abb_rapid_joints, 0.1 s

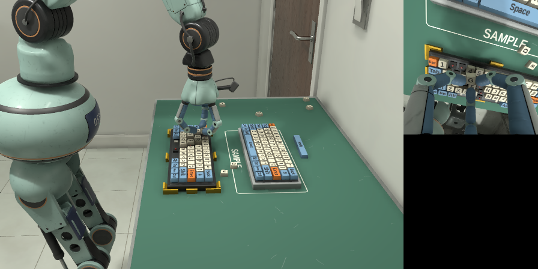R joints 25 33 114 5 29 76, 409 -190 58, 1 1 -100, -26 -96 -1, 19, tips 0 -18 132, 15 9 132, -14 8 132. Torso joints 318. Base. Camera 380 -1203 540, 3 90 -43, 100 -3 0
MoveAbsJ [24.9,33.1,113.6,5.2,29.5,75.9], vmax, fine, tool0;
g_MoveTo 19.1;
Set_thumb [0.0,-18.0,132.4];
Set_index [15.3,9.5,132.3];
Set_middle [-14.4,8.4,131.9];
Set_torso [317.6];
Set_base [0.0,0.0,0.0];

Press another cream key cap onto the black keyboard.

MoveAbsJ [28.8,33.4,115.7,4.7,27.3,83.8], vmax, fine, tool0;
g_MoveTo 17.8;
Set_thumb [0.0,-17.2,132.6];
Set_index [14.5,8.3,132.3];
Set_middle [-13.7,8.1,132.1];
Set_base [0.0,-0.2,0.0];
